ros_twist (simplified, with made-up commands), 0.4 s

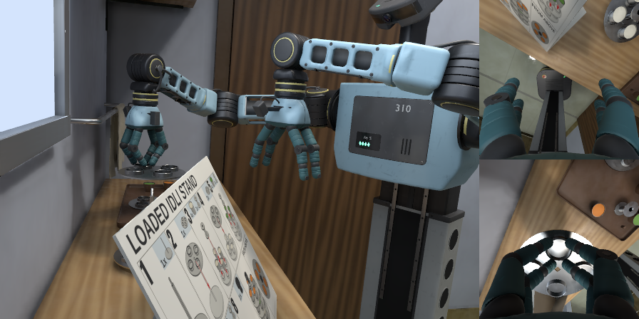R 526 -403 204, 0 0 -100, -100 -5 0, 16, tips 20 -16 129, 19 16 130, -19 12 128, -19 -12 129. L 408 -58 246, 0 0 -100, 0 -100 0, 112, tips 19 66 131, 19 -66 131, -19 -66 131, -19 66 131. Base. Camera 1002 455 386, -67 -72 -17, -74 67 7

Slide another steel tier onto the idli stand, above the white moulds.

right_twist: {linear: {x: 0.083, y: 0.131, z: -0.013}, angular: {x: 0.00, y: 0.00, z: 0.00}}
right_gripper: {position: 0.001}
right_thumb: {thumb_x: 0.000, thumb_y: 0.000, thumb_z: 0.000}
right_index: {index_x: 0.000, index_y: 0.000, index_z: 0.000}
right_middle: {middle_x: 0.000, middle_y: 0.000, middle_z: 0.000}
right_ring: {ring_x: 0.000, ring_y: 0.000, ring_z: 0.000}
left_twist: {linear: {x: 0.000, y: 0.001, z: 0.000}, angular: {x: 0.00, y: 0.00, z: 0.00}}
left_gripper: {position: 0.112}
left_thumb: {thumb_x: 0.000, thumb_y: 0.000, thumb_z: 0.000}
left_index: {index_x: 0.000, index_y: 0.000, index_z: 0.000}
left_middle: {middle_x: 0.000, middle_y: 0.000, middle_z: 0.000}
left_ring: {ring_x: 0.000, ring_y: 0.000, ring_z: 0.000}
cmd_vel: {linear: {x: 0.000, y: 0.000}, angular: {z: 0.000}}
